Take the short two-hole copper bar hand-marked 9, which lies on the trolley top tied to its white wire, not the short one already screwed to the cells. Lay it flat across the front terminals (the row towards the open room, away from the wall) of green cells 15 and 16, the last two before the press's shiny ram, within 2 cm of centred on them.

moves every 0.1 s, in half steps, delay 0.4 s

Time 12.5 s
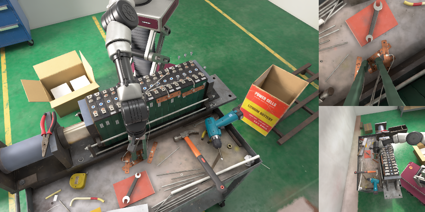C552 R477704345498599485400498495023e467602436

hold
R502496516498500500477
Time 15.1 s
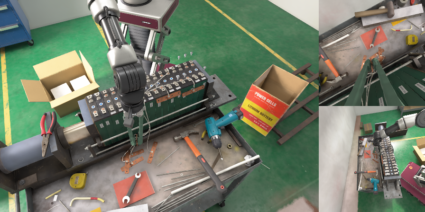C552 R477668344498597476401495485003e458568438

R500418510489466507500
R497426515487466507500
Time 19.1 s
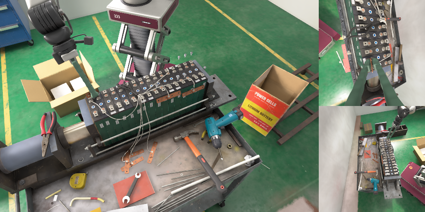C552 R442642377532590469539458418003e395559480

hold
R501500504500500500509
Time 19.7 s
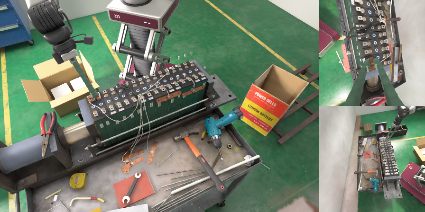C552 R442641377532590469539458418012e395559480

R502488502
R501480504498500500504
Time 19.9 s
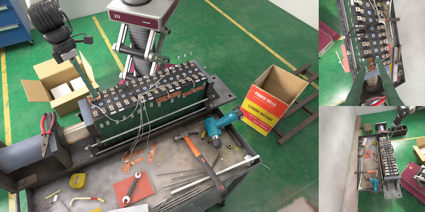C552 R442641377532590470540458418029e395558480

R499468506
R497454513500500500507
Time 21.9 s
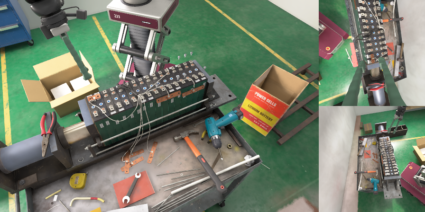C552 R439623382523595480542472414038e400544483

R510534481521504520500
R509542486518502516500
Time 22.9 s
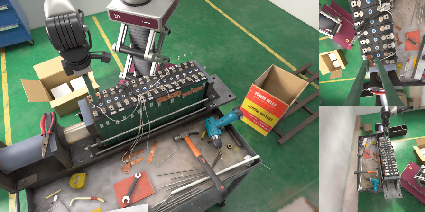C552 R442639373496599511541512410017e428555452

R501514504
R501512504
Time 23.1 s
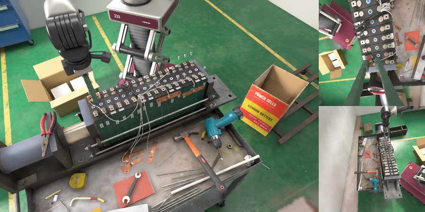C552 R442639374496599511542511410017e428555452

hold
R503500503
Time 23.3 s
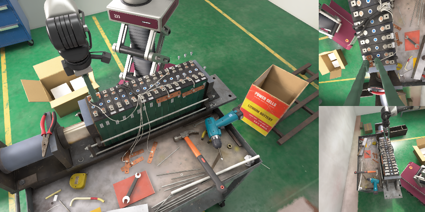C552 R442640374496599510542511410017e427555452

hold
hold
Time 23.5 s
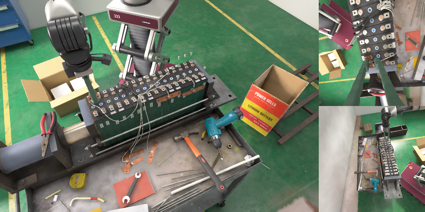C552 R442642373496599510542511410017e427556452

hold
hold
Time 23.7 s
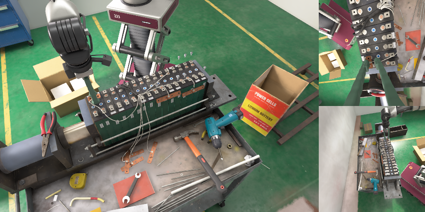C552 R442642373496599510542511410017e427556452

hold
hold
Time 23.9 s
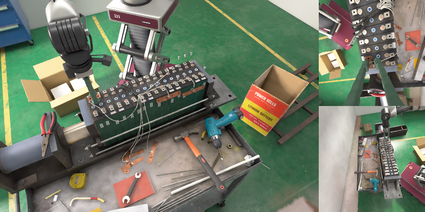C552 R442642373496599510542511410017e427556452

R501500506
R500500508
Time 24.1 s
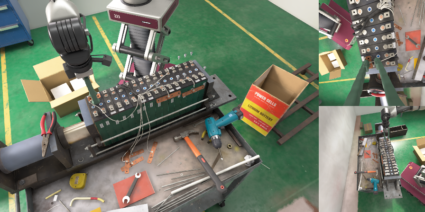C552 R442642373496599510542511410017e427556452

R498498511
R497500513
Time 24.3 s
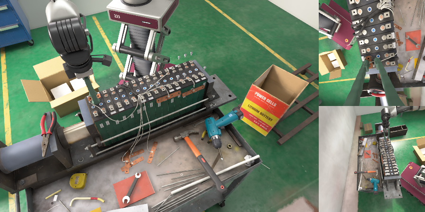C552 R442642373496599510542511410017e427556452

R496498511
R498498511
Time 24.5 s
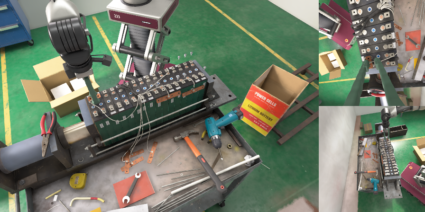C552 R442642374496599510542511410017e427556452

R500498508
R499498506
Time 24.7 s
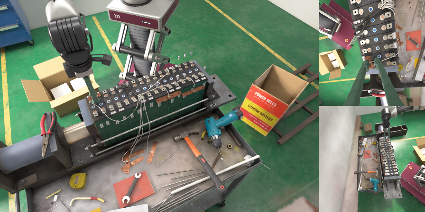C552 R442642374496599510542511410017e427556452

R499498506
hold
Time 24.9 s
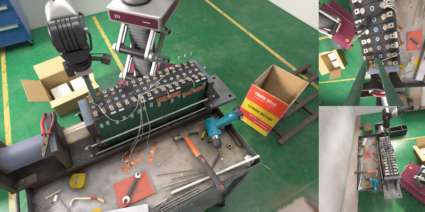C552 R441642375496599510542511410017e425555453

hold
hold
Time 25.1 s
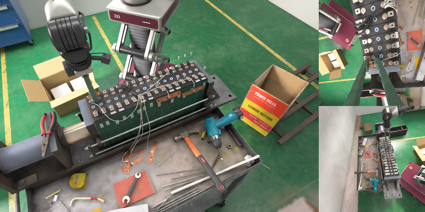C552 R441642376496599510542511410017e425555454

hold
R503484503
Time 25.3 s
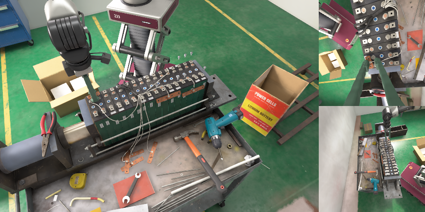C552 R441642376496599510542511410017e425555454

R503468503500500500514
R501450506498500500500
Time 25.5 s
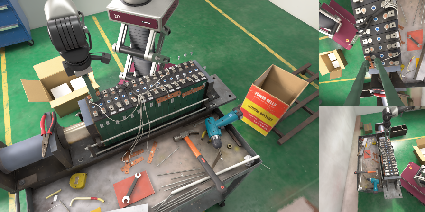C552 R441642376496599510542511410017e425555454

R498442509495500497527
R495442513487502489500
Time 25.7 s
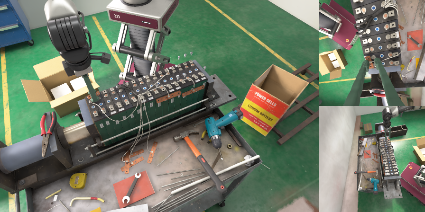C552 R441642376496599510542511410017e425555454

R494450518482502482512
R492454520476502477500
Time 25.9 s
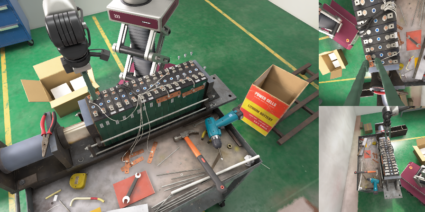C552 R441638376496599510542511410025e425553454

R496458519474502475511
R496460519474504477500
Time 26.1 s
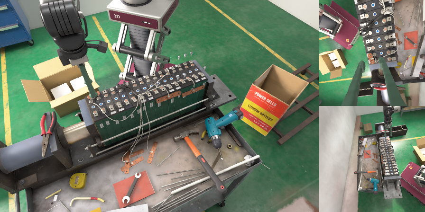C552 R440631377499600506541506409045e422548459

R496464517477502479505
R497470515482502482500
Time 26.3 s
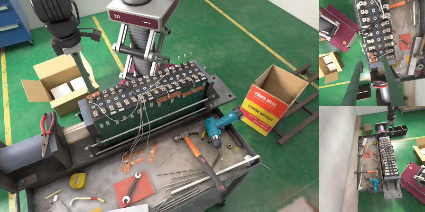C552 R440627379505600500541498409056e419545463

R498478511487502487500
R501488506492500492500
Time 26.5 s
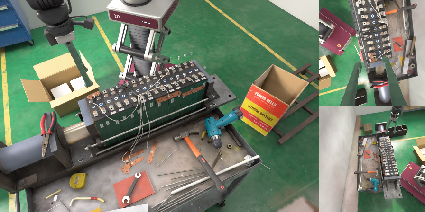C552 R439623380513599490540485409067e411542471

hold
hold
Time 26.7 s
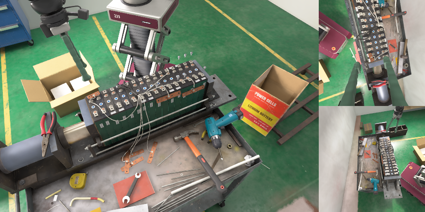C552 R438619382520596482537475411072e406541479

hold
R501496504
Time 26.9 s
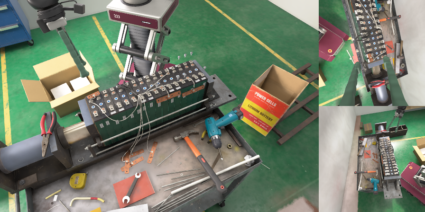C552 R438617383524594478536470412072e402541483

hold
hold
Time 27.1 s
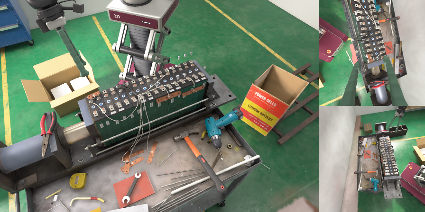C552 R438617383525594477535469412072e401541484

R501496504
hold
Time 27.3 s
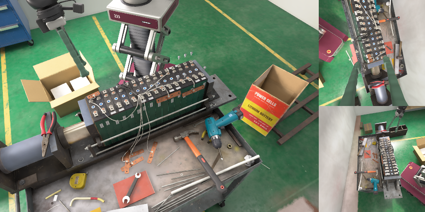C552 R438617383525594477536469412072e401541484

hold
hold
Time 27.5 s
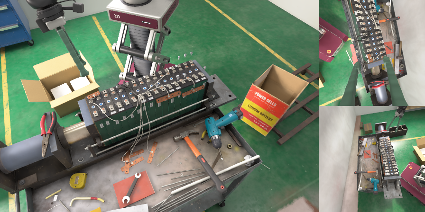C552 R438617383525594477536469412072e401541484

hold
hold
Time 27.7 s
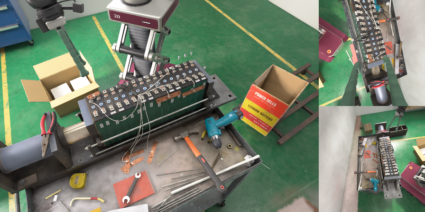C552 R438617383525594477536469412072e401541484

done
